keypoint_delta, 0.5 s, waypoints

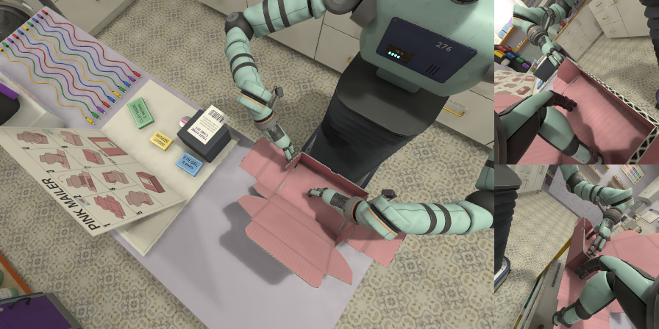R 46 706 298, 7 100 6, 55 1 -84, 69, tips 13 -2 104, 18 80 105, 4 80 105. L 168 728 130, -3 100 1, 82 3 -57, 81, tips 13 8 103, 18 -89 104, 3 -90 105. Base. Camera 1591, -8 94 33, 100 9 0

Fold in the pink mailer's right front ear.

R535506461523496515524495515t500501501i500500500m500501500 L497508501506498499507503499t500498500i500500500m500500500 B500500500
